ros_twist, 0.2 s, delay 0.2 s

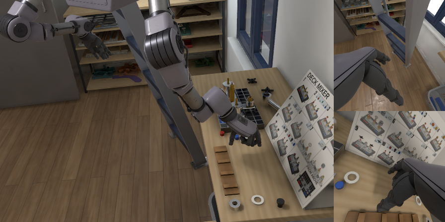R 49 -550 67, 0 0 -100, 35 -94 0, 66, tips 15 -4 125, 25 98 126, 5 57 107, -11 40 66, -27 38 60. L 158 250 219, 9 -53 -84, -70 -63 33, 96, tips 15 12 123, 26 -105 124, 5 -106 125, -16 -106 122, -40 -102 103. Base. Camera -828 -941 867, 63 54 -56, 60 -80 -10

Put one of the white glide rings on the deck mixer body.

right_twist: {linear: {x: 0.000, y: 0.000, z: 0.000}, angular: {x: 0.00, y: 0.00, z: 0.00}}
right_gripper: {position: 0.071}
right_thumb: {thumb_x: 0.000, thumb_y: 0.000, thumb_z: 0.000}
right_index: {index_x: 0.000, index_y: 0.000, index_z: 0.000}
right_middle: {middle_x: 0.000, middle_y: 0.000, middle_z: 0.000}
right_ring: {ring_x: 0.000, ring_y: 0.000, ring_z: 0.000}
right_little: {little_x: 0.000, little_y: 0.000, little_z: 0.000}
left_twist: {linear: {x: 0.000, y: 0.000, z: 0.000}, angular: {x: 0.00, y: 0.00, z: 0.00}}
left_gripper: {position: 0.096}
left_thumb: {thumb_x: 0.000, thumb_y: 0.000, thumb_z: 0.000}
left_index: {index_x: 0.000, index_y: 0.000, index_z: 0.000}
left_middle: {middle_x: 0.000, middle_y: 0.000, middle_z: 0.000}
left_ring: {ring_x: 0.000, ring_y: 0.000, ring_z: 0.000}
left_little: {little_x: 0.000, little_y: 0.000, little_z: 0.000}
cmd_vel: {linear: {x: 0.000, y: 0.000}, angular: {z: 0.00}}
